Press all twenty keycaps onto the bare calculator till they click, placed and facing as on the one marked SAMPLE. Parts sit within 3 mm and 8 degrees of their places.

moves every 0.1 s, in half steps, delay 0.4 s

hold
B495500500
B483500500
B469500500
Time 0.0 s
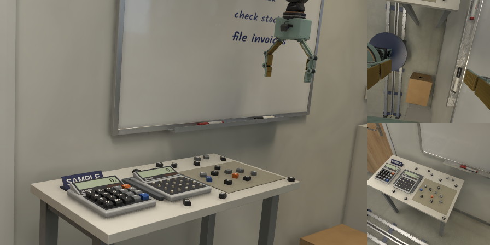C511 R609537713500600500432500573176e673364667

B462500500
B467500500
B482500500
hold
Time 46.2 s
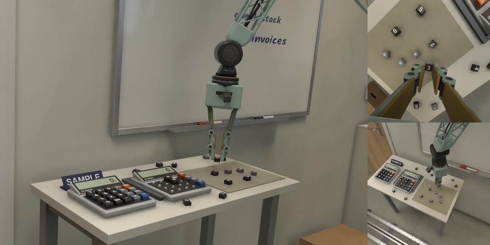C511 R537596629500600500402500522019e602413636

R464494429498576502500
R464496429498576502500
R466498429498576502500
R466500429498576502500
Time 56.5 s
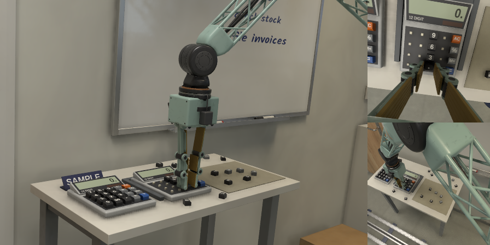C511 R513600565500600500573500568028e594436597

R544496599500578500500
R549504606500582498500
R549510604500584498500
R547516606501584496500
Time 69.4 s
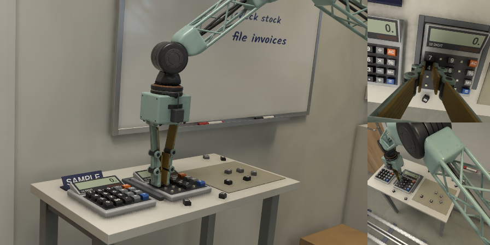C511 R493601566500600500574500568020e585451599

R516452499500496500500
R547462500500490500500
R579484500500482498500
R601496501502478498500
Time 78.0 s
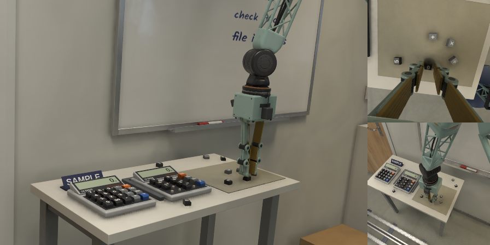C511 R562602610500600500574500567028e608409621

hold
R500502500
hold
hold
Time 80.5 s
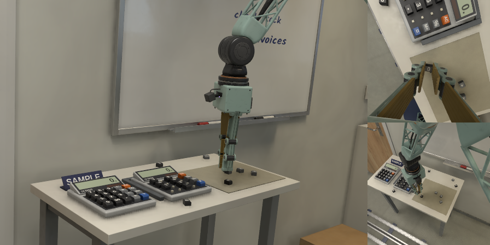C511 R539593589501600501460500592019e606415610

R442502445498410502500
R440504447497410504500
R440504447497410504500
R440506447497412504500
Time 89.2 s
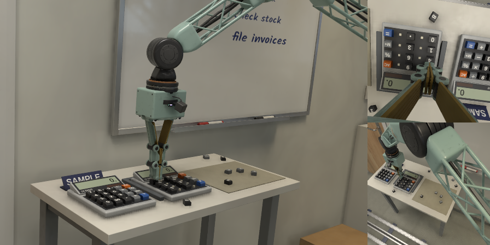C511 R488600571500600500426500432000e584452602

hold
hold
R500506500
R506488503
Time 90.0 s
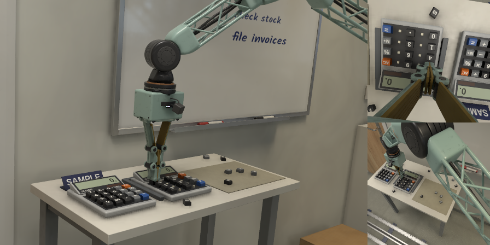C511 R488600571500600500426500432000e584452602

R523508520
R509514508
R500520500
R498524498
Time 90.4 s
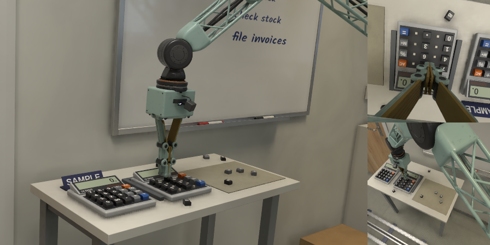C511 R498599580499600500426499432000e588442607

R500526498
hold
R500526500
hold
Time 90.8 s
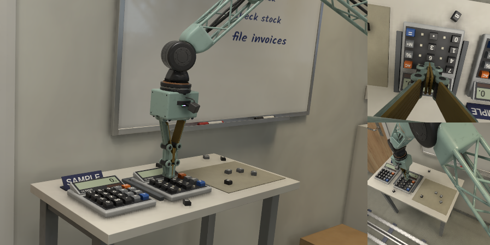C511 R499600581500600500426500432000e587442607

R500524500
R500506500
R503488496
R518488481
R530494465
R526510470
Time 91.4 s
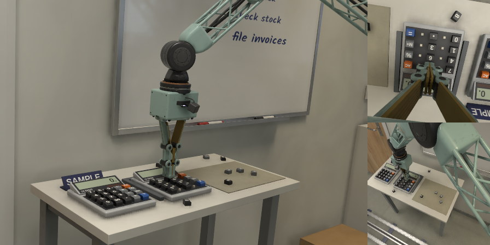C511 R499600581500600500426500432000e587442607

R510514488
R502520500
R500524502
R500526502
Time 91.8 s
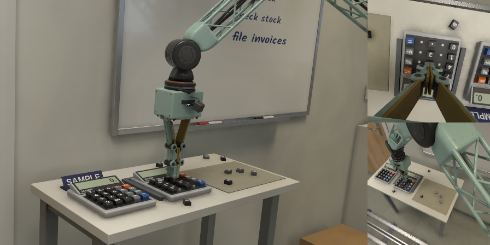C511 R503599575499600500426500432000e590439604

hold
hold
R500506502
R502488498
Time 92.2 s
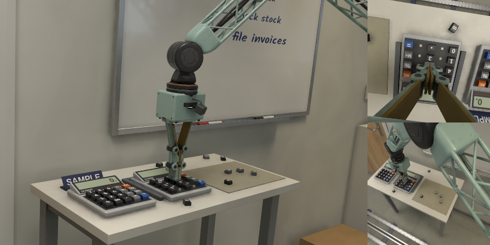C511 R503600575500600500426500432000e589440604

R517488483
R530494467
R525510472
R510516488
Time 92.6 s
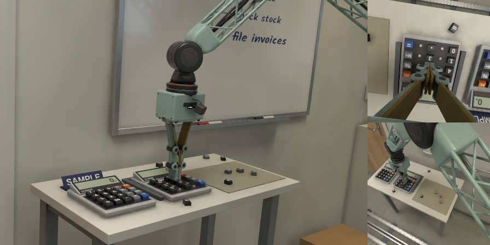C511 R503600575500600500426500432000e590439604

R500520500
R500524502
R500526502
hold
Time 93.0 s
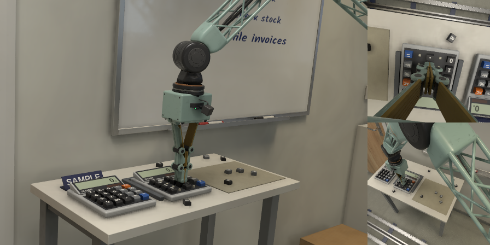C511 R508600571500600501426500432000e592438600

hold
R500506502
R502488498
R517488483
R530494467
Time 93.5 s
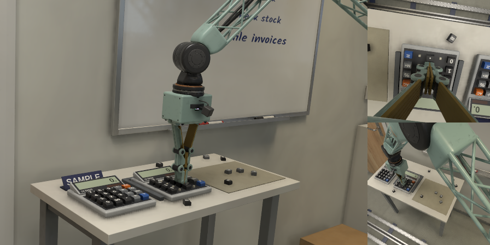C511 R508600571500600500426500432000e592438600

R525510472
R510514488
R500520500
R498526500
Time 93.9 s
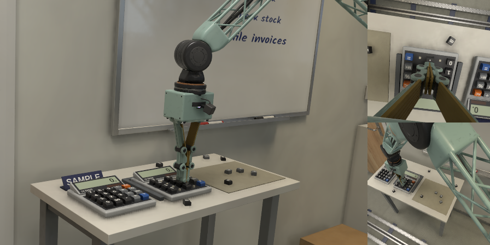C511 R511599567500600500426500432000e594436599

R498526502
hold
hold
R500506500
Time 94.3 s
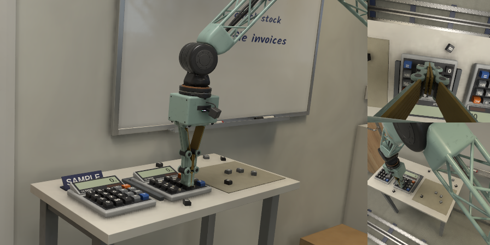C511 R513600566500600500426500432000e594437597

R503488505
R524486524
R545488544
R551500547
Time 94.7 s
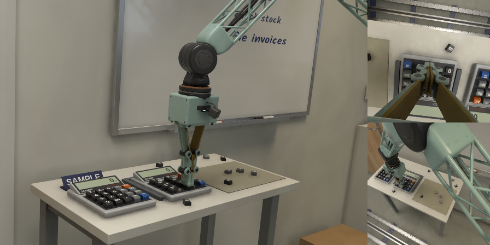C511 R513600566500600500426500432000e594436597

R540504537
R523510520
R507514507
R500520500
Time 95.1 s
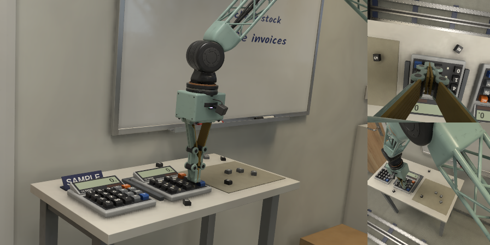C511 R520599573499600500426499432000e597429601

R498526500
R500526500
hold
R500526500
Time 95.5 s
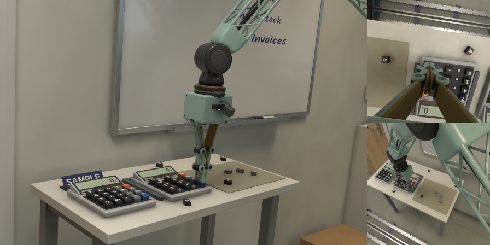C511 R523600575499600500426500432000e598428602

hold
R500524500
R500506500
R497488504
R482488519
R468494533
R473512528
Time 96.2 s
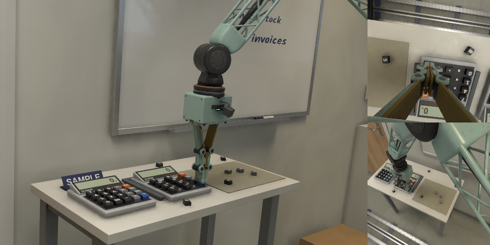C511 R523600575500600500426500432000e598428602

R488516510
R498520500
R500526500
R500528500
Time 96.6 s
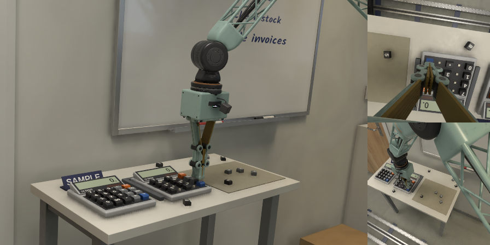C511 R519599580500600500426500432000e595430606

hold
hold
R500506498
R498488502
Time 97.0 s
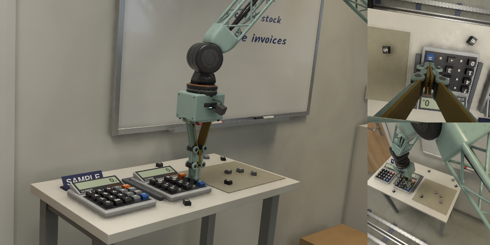C511 R518600580500600500426500432000e595430606

R483488517
R470496533
R473512530
R490516510
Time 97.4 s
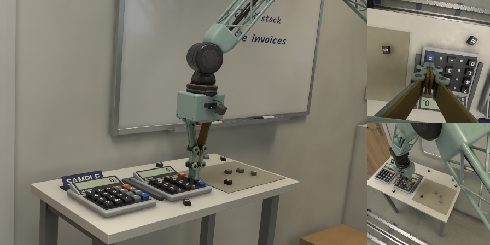C511 R518600580500600500426500432000e595430606

R500518498
R502524498
R502526498
hold
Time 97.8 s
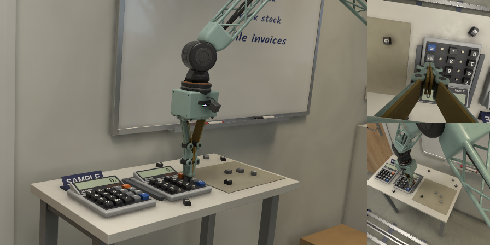C511 R513600585501600500426500432000e593432609

hold
R502506498
R498488502
R483488517
R470494533
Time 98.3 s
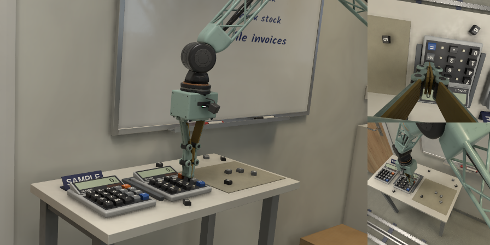C511 R513600585500600500426500432000e593432609

R475512528
R488514510
R500518498
R502526498
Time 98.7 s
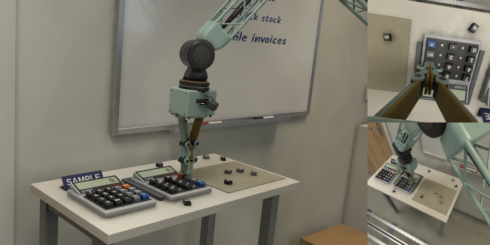C511 R510599589500600500426500432000e592432611

R502528498
hold
hold
R500506498
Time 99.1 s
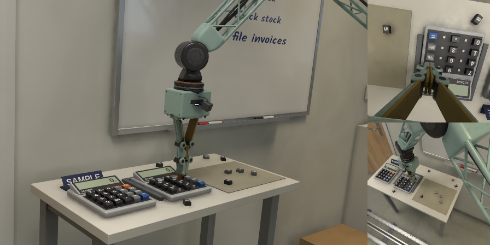C511 R509600590500600500426500432000e591434612

R500488498
R500484498
hold
R500498500
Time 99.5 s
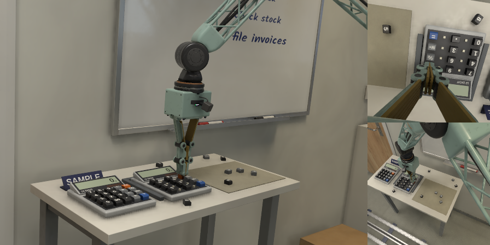C511 R509600590500600500426500432000e591434612

hold
hold
hold
R500480500500500500528
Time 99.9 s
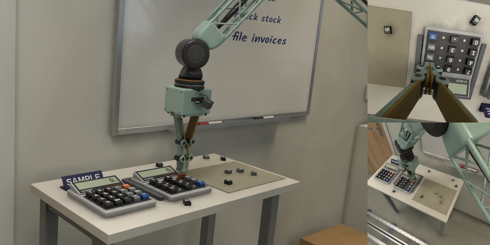C511 R509598590500600500426500432000e592432612

R501462496500504500500
R503460480500524500500
R506478463500548500500
R507496448500566500500
R508498444500574500500
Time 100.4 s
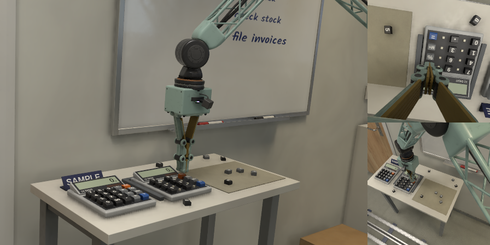C511 R509596590500600500426500432000e593430613

R508502443500576500500
R508504441500576500500
R508506443498576500500
R508510443498576500500
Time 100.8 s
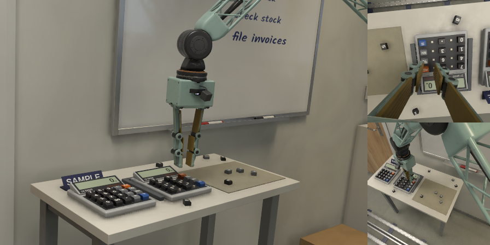C511 R510591582499600500407500463028e595429607

R508510443498576500500
R508510441500576500500
R508512441500576500500
R510516443498576500500
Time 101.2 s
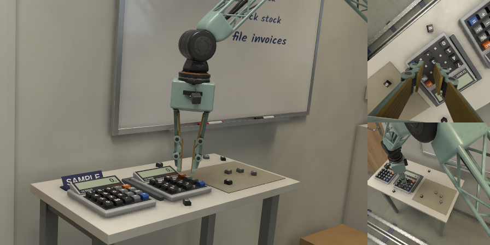C511 R512592570500600501402500518028e596431600

R508514443498576502500
R508512444498574502500
R506518456498558500500
R503526472498538500500
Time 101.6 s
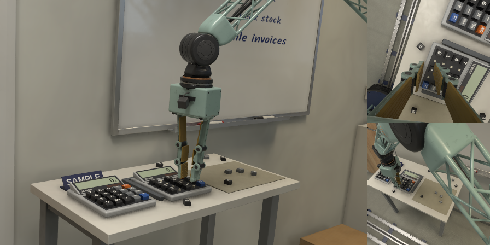C511 R513594558500600501426500567028e597435592

R502522488498518500500
hold
R500498500
hold
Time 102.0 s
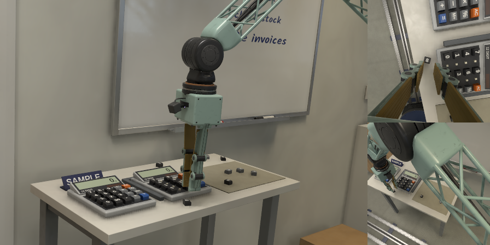C511 R515598548500600501464500593028e597439586

R500502500
R500512500
R500524500
R500528500
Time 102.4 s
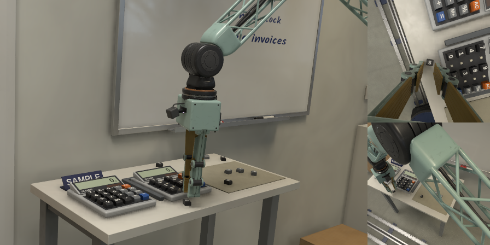C511 R515600547500600500469500595028e597440586

R500522500
hold
R500506500
R500500500
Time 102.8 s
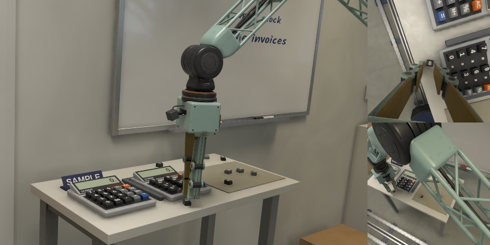C511 R515603547501600500468500595028e595442586

hold
R500500500500500500472
hold
hold
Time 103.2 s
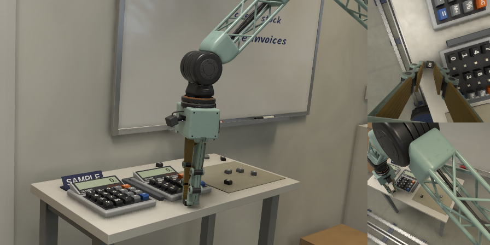C511 R515605547500600500468500595028e595443586

hold
hold
hold
R500494500
R500466500
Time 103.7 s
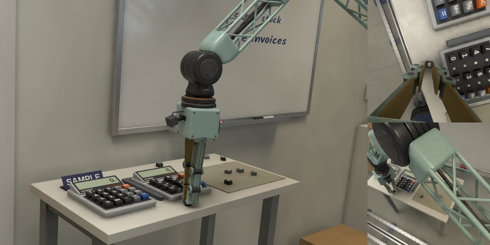C511 R515605547501600500468500595019e595443586

R497438504500506500500
R481438525500530500500
R463460548500558498500
R450486568500580498500
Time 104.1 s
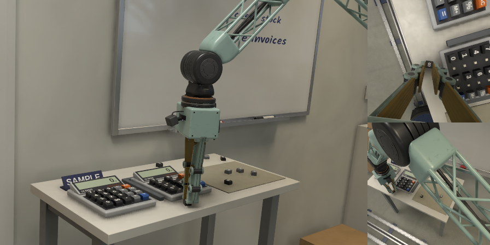C511 R515603547500600500468500595019e596442586

R444492578500592498500
R441498581502594500500
R442500579502592502500
R452508565502578502500
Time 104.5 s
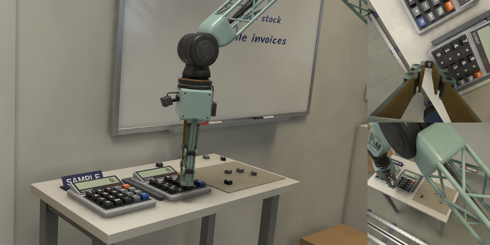C511 R509593555501600500504500600019e595438593

R465518547502554502500
R482526523502530502500
R494524509
R500514502
